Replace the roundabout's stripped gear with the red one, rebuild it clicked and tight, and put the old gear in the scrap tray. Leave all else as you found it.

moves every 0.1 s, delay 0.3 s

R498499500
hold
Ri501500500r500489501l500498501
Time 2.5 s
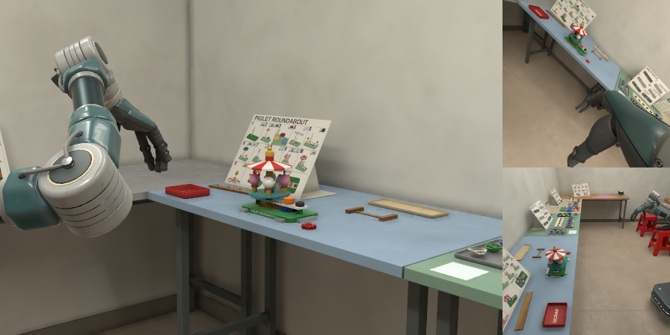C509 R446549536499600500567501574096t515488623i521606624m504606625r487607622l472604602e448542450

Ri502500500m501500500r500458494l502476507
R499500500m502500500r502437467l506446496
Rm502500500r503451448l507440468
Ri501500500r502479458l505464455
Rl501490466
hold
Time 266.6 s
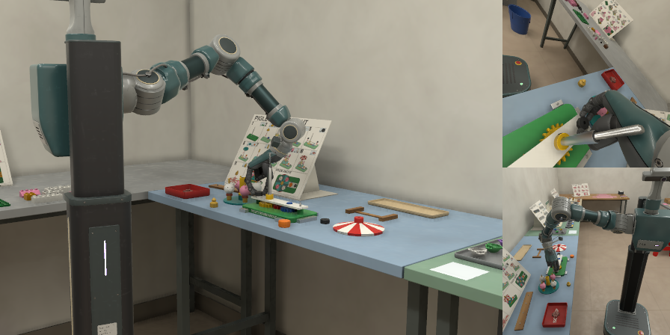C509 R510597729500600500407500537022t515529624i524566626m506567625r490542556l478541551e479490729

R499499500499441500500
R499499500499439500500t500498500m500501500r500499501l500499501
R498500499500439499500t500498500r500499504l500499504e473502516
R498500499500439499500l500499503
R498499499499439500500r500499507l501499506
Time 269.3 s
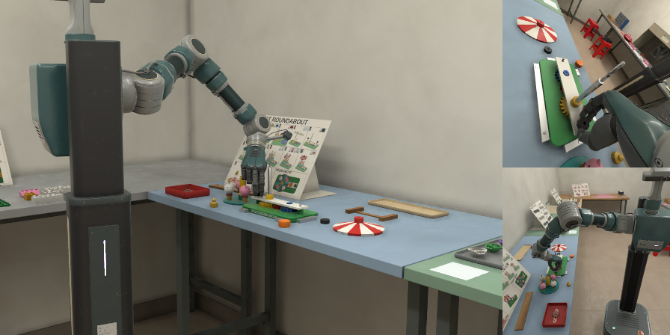C509 R510597729501600500471500404019t514530624i524564626m506564625r490540561l479540555e459491740

R500499499501558500500
R500499499501558500500t501514496r500501498l500501499
R500499499501558500500
R500499499501554500500
R500498499501535500500i499489497r500502499l500501499
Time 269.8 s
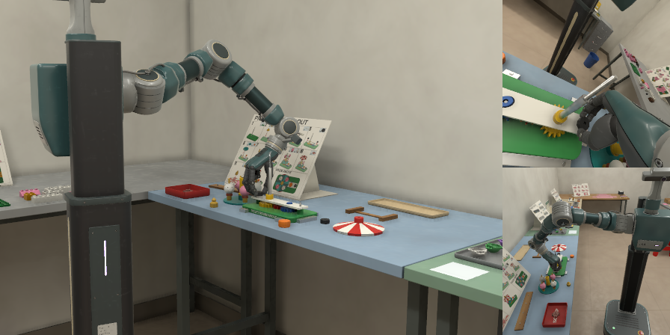C509 R510597729500600499402500479019t515530624i523564626m506564625r490541557l479540552e475493733

hold
hold
R500499499
Rt501511497i498492498m500494498
Rt500504499i499497499m500498499
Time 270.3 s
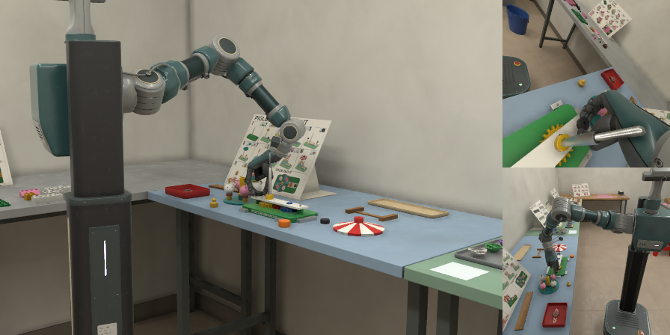C509 R510597729500600500409500541019t514530624i524564626m506564625r490543556l478542551e478490729

R500499499500497500500t500499500i500501500m500501500
R500499499500493500500t500499500i500501500m500501500
R500499499500485499500t500498500i500501500m500502500
R499499499500468499500t500498500i500502500m500502500e498505503
R499500499500450499500t500497500i500503500m500503500
R499500499500441500500m500502500
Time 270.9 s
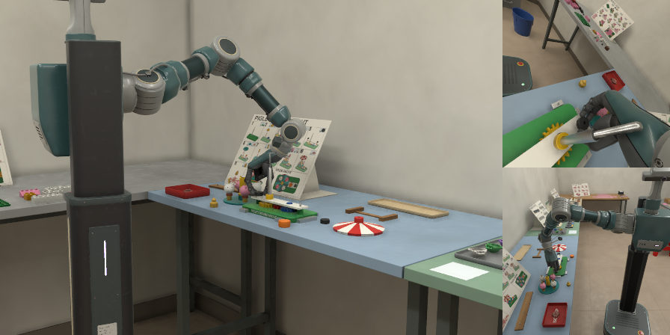C509 R510597729500600500405500532024t514528624i525567626m506567625r490543556l478542551e478491730

R499499499499439500500t500498500i500503499r500498504l501498504
R498499499499439499500i499501499l500499503
R498499500500440499500t501499500r500498507l501498505
R498499499500440500500r500499504l500500503
R498499498499441500500i500499500r500500504l500500503e462493512
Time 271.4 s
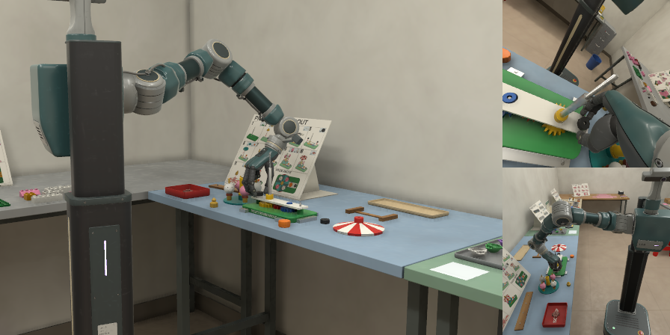C509 R510597729501600500423501436030t514525624i524570625m506569625r490542559l478540554e468493737

R499499498499451499500r500500502l500500502
R499499499499464499500r500500502
R499500499499480500500r500500502l500500501
Rl501500501
hold
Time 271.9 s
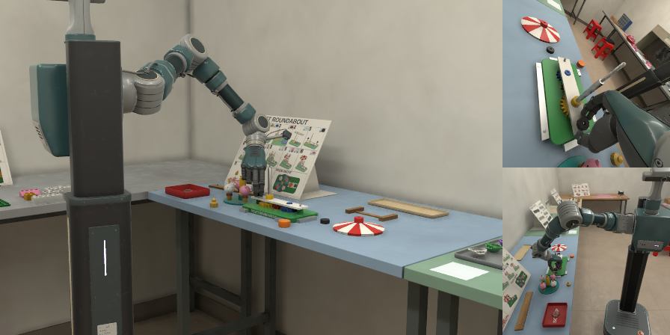C509 R510597729500600500504500400030t515525624i524569625m506569625r490541564l478540558e450488742

hold
Rt500501500i500498500m500497500r500499500l500500501
Rt500504500i500495500m500495500
hold
Ri500495500m500495500
Rt500503501i500501500m501500500
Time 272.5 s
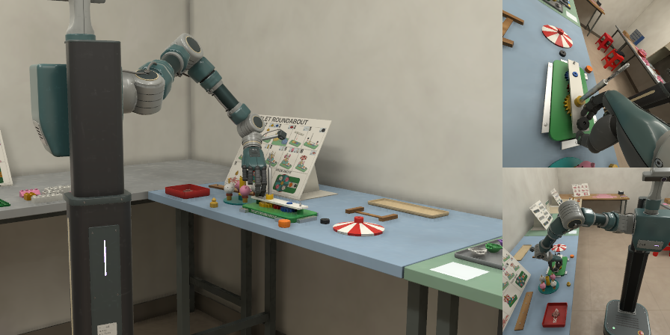C509 R510597729500600500511500401028t515525624i524568625m506568625r490540566l479539559e449488742

Rt500500501i500501500
Rt500504499i499496499m500497499l500500499
Rt501510496i499492498m499492497r500500497l500500497
R500499498501503500500
R500499499501522500500t501511497i499492498r500500497l501500497
R500499499500543500500m500494498r500500497l501501498
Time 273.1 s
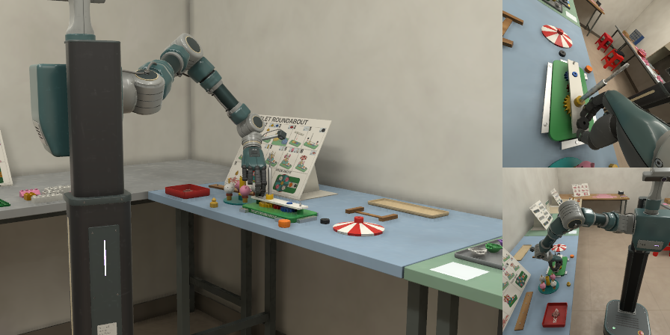C509 R510597729500600500510500401020t515529624i524565625m506564625r490540565l479540558e449488742

R501499499500554500500t501512497m500493498l501501498
R501499499501557500500t502514496i499492498r500500497l500500498e542510487
R500499498501558500500t502515496i499491498m500491497r500500497l500500498
R500499498501558501500l500500498
R500499498501558501500r499501498l500501498
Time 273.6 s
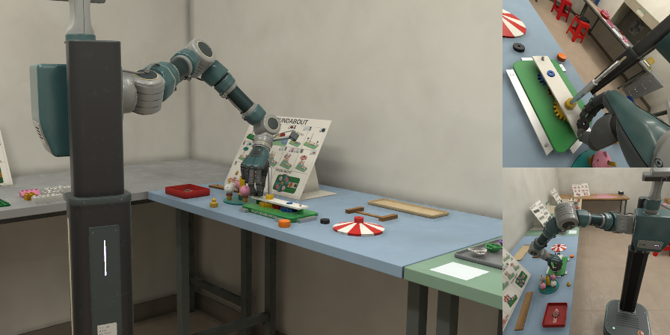C509 R510597729501600500442500419019t514530624i524564625m506564625r491540560l479540555e463493739

R500499498501558500500l500501498
R500499498501558500500
R501499498501555500500t503515495i498491497r500501499l500501499
R501499498501535500500
R500499498501514499500
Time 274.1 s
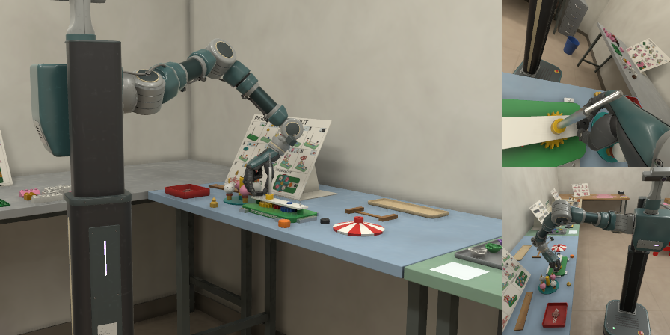C509 R510597729500600500401500510019t514530624i525563626m506564626r490541557l478541552e477492731

R500499499500503499500t502514496r500502499
hold
hold
R500499498500498500500t501511497i498493498m500493497
R500499498500497499500t500504499i499498499m500498499
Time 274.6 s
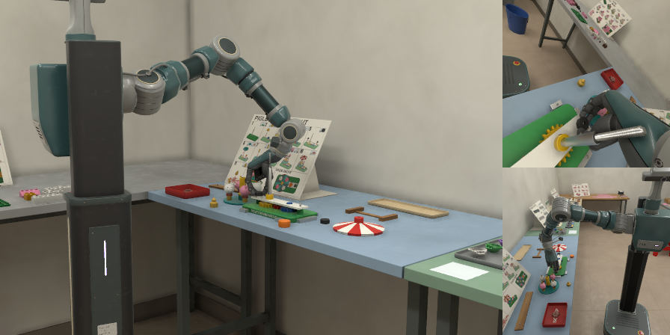C509 R510597729500600500409500541019t516530624i525564626m506563626r490543556l478542551e478490729

R501499498500493499500t500499500i500501500m500501500r500499500
R500499498500487499500t500499500i500501500m500501500
R500499498500469500500t500498500i500501500m500501500
R499499498500451500500t500497500i500501500m500502500
R499499499500442499500t500496500i500503500m500504500e487507511
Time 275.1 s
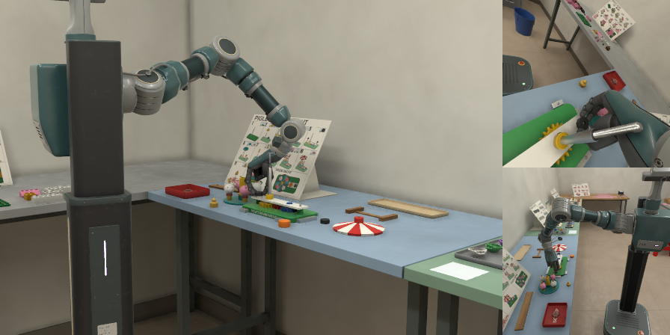C509 R510597729500600500405500531022t516529624i524566626m506565626r490542556l478542551e478491730

R499500499500440499500
R499499500499440499500i500503499m500503499r500500502l500499501
R498499500499440499500i500501499m500501499r500499504
R498499500499440500500l501498505
R498499499499442500500i499500500r500499506l500499503
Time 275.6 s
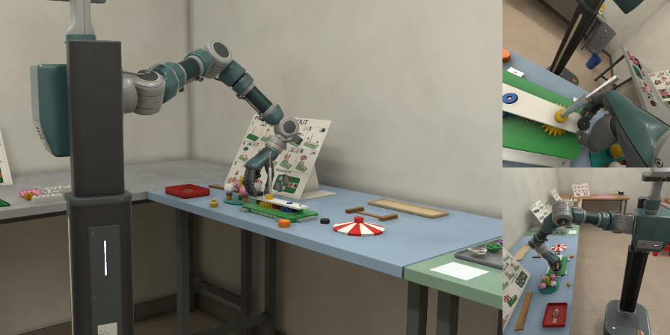C509 R510597728501600500422501437030t516525624i524570626m506570626r490542556l478542551e468493736

R498500499500452500500t499499500l501499505
R498499499500465499500r500500504l500499504
R499499499500481499500
Rr500500502l500500502
hold
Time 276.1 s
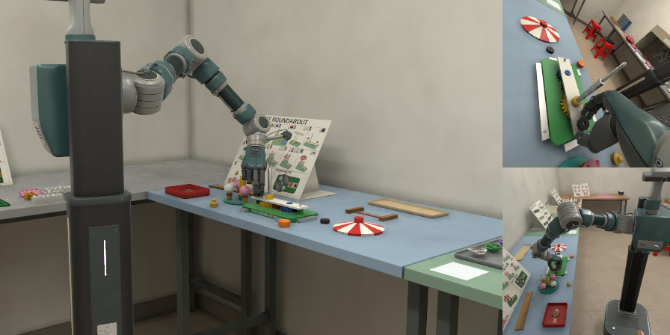C509 R510597729500600500504500400031t515524624i524570625m506570625r490540564l479539558e450489742

hold
Rt500504500i500496500m500496500
R499499498
Ri500496500m500496500
Rt500503500i500496500m500496500
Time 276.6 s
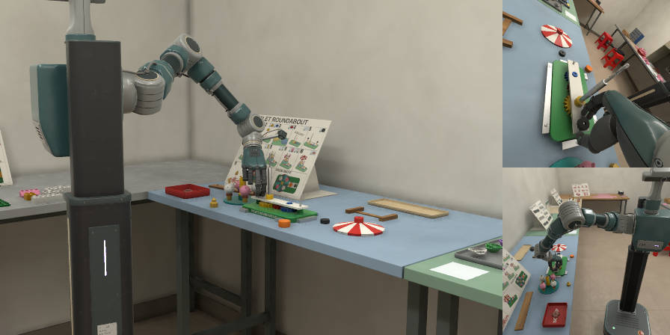C509 R510597729500600500510500400029t515525624i523569625m506569625r490540566l478539559e448489742

Ri500496500m500496500
Rt500498500i500501500m501500500
Rt501505499i500498499m500498499r500500499
Rt501512497i499495499m500495498r500500497l500500497
Rt501513496i499493498m499493497l501500497
Rt501511497r500500497
R500500498500512500500t501512497i499492498m500492497r500500497l501501498e513503498
R500500498500533500500l501500498
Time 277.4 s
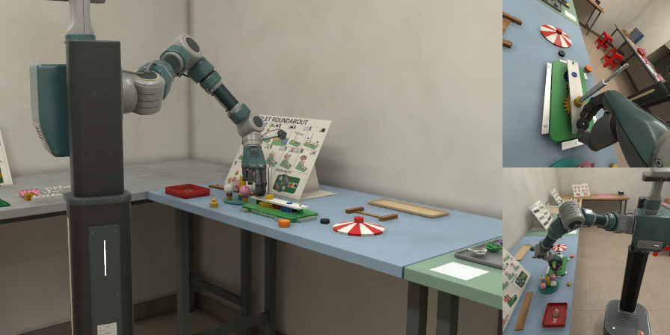C509 R510597729500600500509500400020t515530624i524565625m506565625r490540564l478539558e448489742

R500500498501549501500t502513497r500500497l500500498
R500500499501556501500t502515496l500500498
R500500499501558501500r500500497l500500498
R500500498500558501500l500501498
R500499498501557500500r499501498l500501498
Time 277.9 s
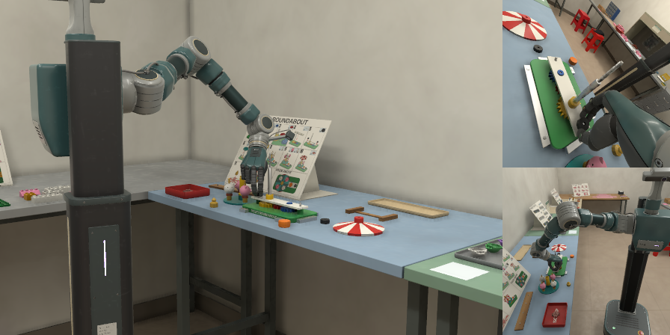C509 R510597729500600500459500409019t514530624i524564625m507564625r491540560l479540554e461492740

R500499498501557500500
R500499498501558500500
R501500498501558500500m499492497r500501499l500501499
R501499498501545500500
R501499498501523500500
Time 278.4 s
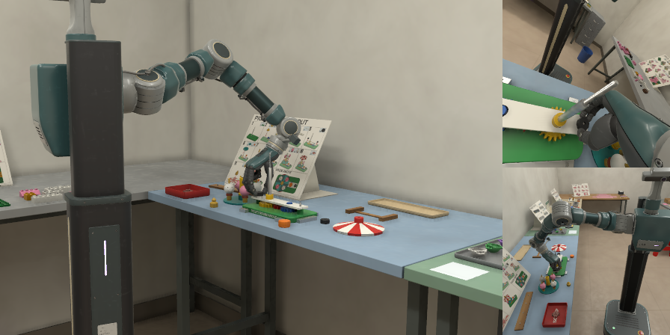C509 R510597729500600500401500490019t515530624i524564625m507564625r490541557l479541552e476492732

Ri498491497r500502499
hold
hold
Rt501507498i499495499m500496499r500499500
R500499499500497500500t499500500i501500500m500499500
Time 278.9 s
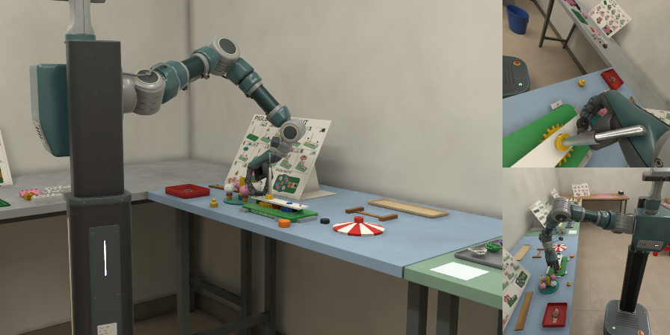C509 R510597728500600500409500541019t515531624i524565625m506564625r490543556l478542551e478490729

R500499499500493500500t500499500i500501500m500501500
R500500499500486499500t500498500i500501500m500502500
R499500499500468499500t500498500i500502500
R499500499500450499500t500497500i500502500m500503500e493508508
R499499499500442500500i500502500
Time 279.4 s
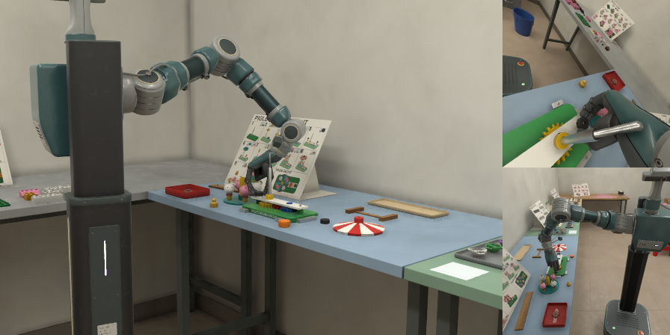C509 R510597729500600500405500531022t515529624i524567626m506566626r490542556l478542551e478491730

R499499499499440499500t500498500r500500502l500499501
R498499499499440499500t500498500r500499504l501497503
R498499500499440499500r500498507l500499504
R498499499499440500500l500499503
R498499499499441500500r500500504l500500505e462492511
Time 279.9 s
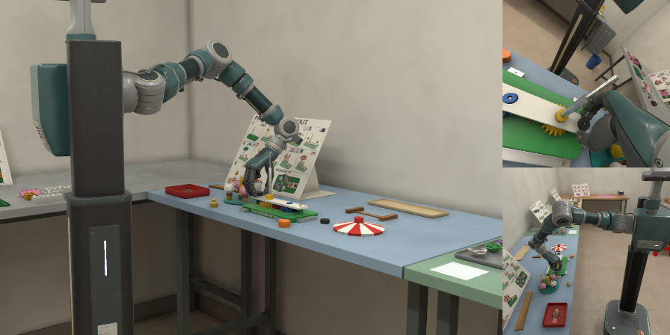C509 R510597729501600500423501437028t515526624i524569626m506569626r490542558l478540552e468493737

R499499499500451500500r500500502
R499499499500464499500r500500502l501500504
R499500499500481499500r500500502
R499500499
R500499498500499500500
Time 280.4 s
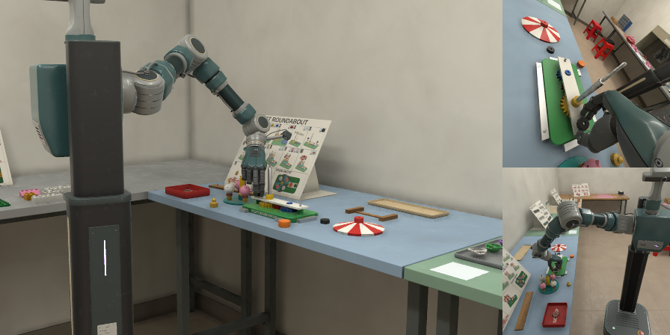C509 R510597729500600500505500400029t515525624i524569626m506569626r490540564l478539559e450488742

R500499498
hold
Rt500501501i499496500m500497500
Rt500504501i499494500m500494500
Rt500504500i500494500
Rt500506500i500494500m500494500
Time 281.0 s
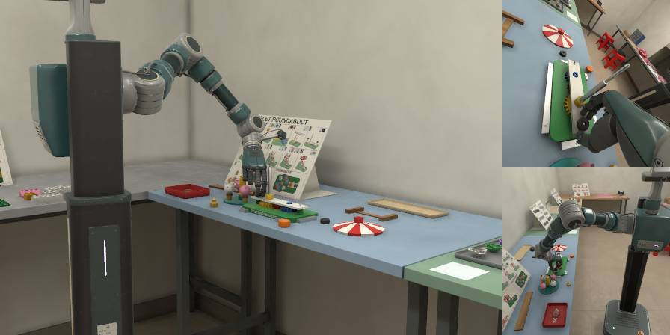C509 R510597729500600500511500401029t515525624i524569626m506569626r490540566l479539560e449488742

Rt500501499i500498499m500498499
Rt501507498i499496498m500496498l500500499
Rt501514496i499493498m500494497r500500497l500500497
Rt502518494i499491497m500491496
R499499499500504500500t501517495r500500497l501500497
R500499499500522500500i498491497r500500497l501501498
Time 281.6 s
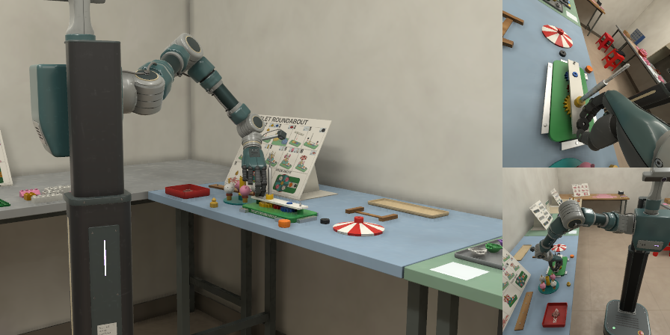C509 R510597729500600500511500401020t515529624i524563625m506564626r490540565l479539559e449488742

R500499499500543500500l501501498
R500499499501554500500r500500497l500500498
R500499499501557501500
R500499498501558501500t503516495r499500497l500500498
R500499498501558501500e540503481
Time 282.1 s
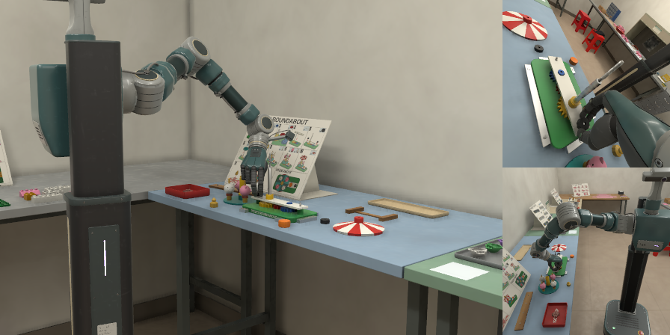C509 R510597729501600500460500408018t514530624i524563625m506564625r491540560l479540555e459492740

R500499498501558500500
R500499498501558500500t504516495r500501499l500501498
R500499499501558500500
R501499499501554500500
R501498498501535500500r500501499l500501499
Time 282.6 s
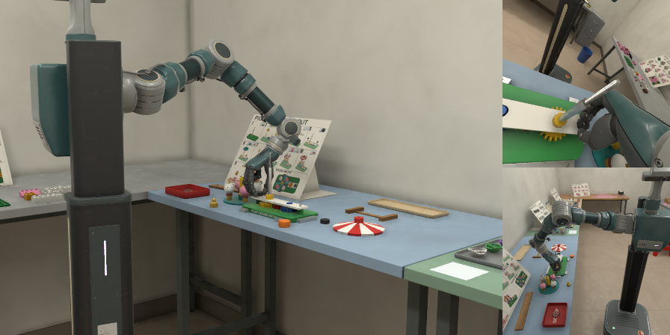C509 R510597728500600500401500490018t514530624i524563625m506564625r490540557l479541552e475492732

hold
hold
Rt502515496i498489497r500502499
Rt501511497i499492498m500493498r500501500
Rt500504499i500497499m500497499
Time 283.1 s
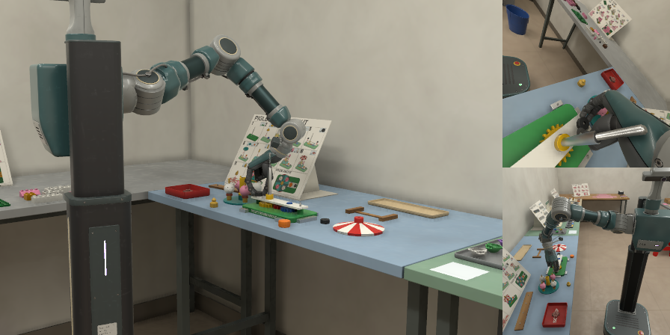C509 R510597729500600500409500541018t516531624i524564626m506564625r490543556l478542550e479490729

R500498498500497499500t500499500i500501500m500501500r500499500
R500499498500493499500t500499500r500499500
R500499498500486500500t500498500i499501500m500501500
R499499499500469500500t500497500i499502500m500501500
R499499499500451499500t500496500i500503499m500503499
R499499500500442499500i500503499m500503499
R499500500499440499500i500501500
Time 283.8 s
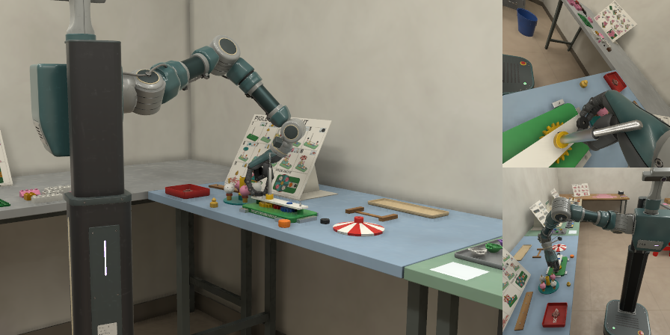C509 R510597728500600500404500526024t516529624i524567626m506567626r490542556l478542550e478491730

R498500499499440499500i500501500m500501500r500499502l500499501
R498499499499440500500r500499506l500499503
R498499499499441500500m500499500l501498506e465496514
R498499499500443500500t499499500l500499504
R498499499500452500500r500500502
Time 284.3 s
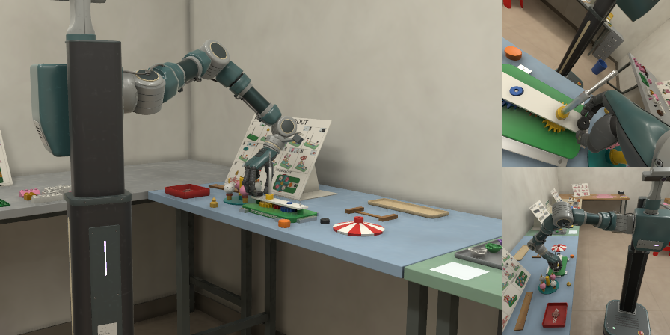C509 R510597729501600500430501429030t516525624i524570625m506570625r490541557l478541551e464493739

R499499499500464499500r500500502l500500502
R499500499500480499500
Rr500500502
Rr500500502l500500502
hold
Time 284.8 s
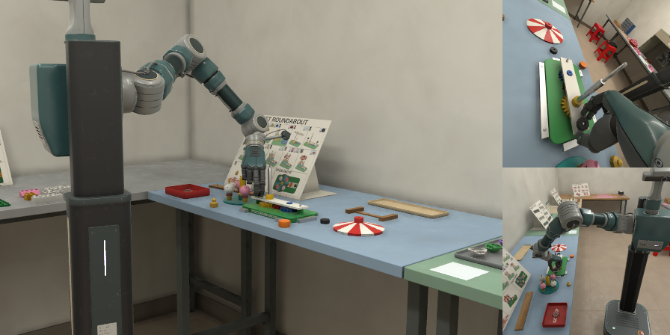C509 R510597729500600501507501400030t515524624i524570625m506569625r490541563l478540557e449488742

Rt500502500i500498500m500497500l501499502
Rt500504500i500496500m500495500
Ri500496500m500495500
Rt500503500i500496500m500495500
Rt500503500i500496500m500501500
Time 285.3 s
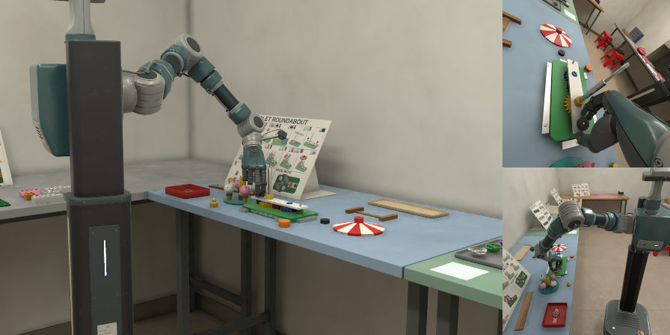C509 R510597729500600500509500400026t515526624i524568625m506567625r490541566l479539560e449488742

Rt500499500i500495500
Rt500502500i499499500m500497499
Rt501509498i499496499m500493498r500500498l500500498
R500499499500503500500i499496498r500500497l501500497
R500499499500522500500t501510497i499495498m500494498
R500500499500543500500t501510497i499495498m500493498r500500497l501500497
R501500498500554501500t501510497r500500497
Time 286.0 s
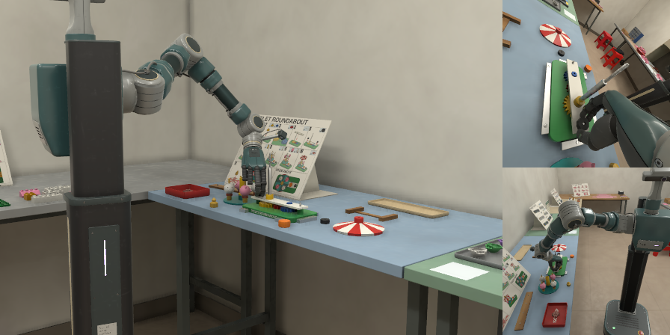C509 R510597729500600500504500400021t515529624i524564625m506565625r490541563l479539558e449489742

R501499498501556501500t501512497i499494498m499492497l500500498
R500499498501557500500t501514496i499493498m499491496r499500497l500500498e542506483
R500499498501557500500t502515496m499490496l500500498
R500499498501558500500r500501497l500501498
R500499498501558500500r500501498l500501498
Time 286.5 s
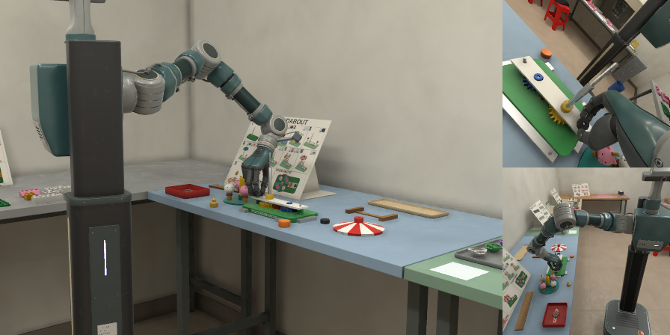C509 R510597729500600500425500434020t514530624i524564625m506565625r490540560l479539554e467493737

R500499498501557500500t502514496
R501499498501553500500
R501499498501534500500r500501499l500501499
R501499498501513500500
hold
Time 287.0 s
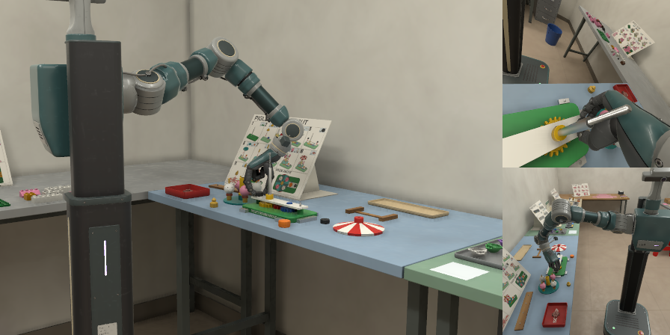C509 R510597728500600500407500536019t515530624i524564625m506565625r490541557l479540552e478491730

Rr499501499l500501500
Rt501510497i499494498m500493497
R500499498500498499500t500503499i500498499m500497499r500501500
R500499498500497499500t500499500i500501500m500501500r501499500l500499500
R500499499500493499500t500499500i500501500m500501500
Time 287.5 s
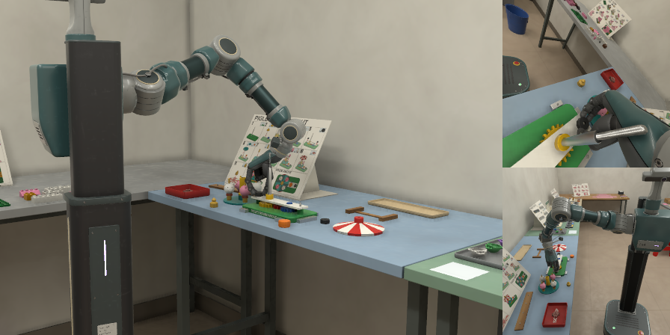C509 R510597728500600500409499541019t515530624i524565625m506565625r490543556l478542551e479490729

R500499499500486500500t500498500i500501500m500501500
R499499499500468500500t500497500i500502500m500502500
R499499499500451499500t500497500i500502500
R499499500499442499500
R498500499499440499500i499500500
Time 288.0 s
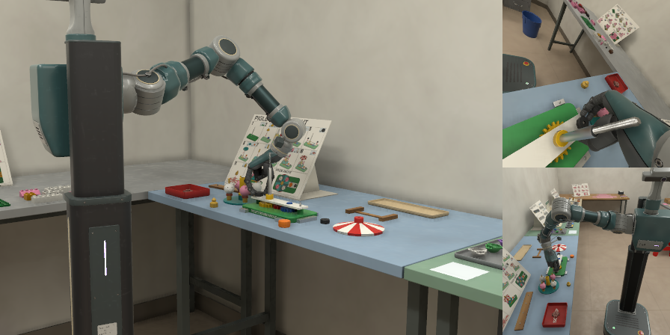C509 R510597728500600500402500518025t515528624i524568625m506568626r491542556l478541551e478491730

R498500499499440500500t500499500m500501499r500499502l501500501
R498499500500440500500r500499506l501499505
R499499500500440499500i500501500r499499505l500499504e464494514
R498499499499442499500t500499500l500499503
R498499499499452499500m501500500r500500502l500500502
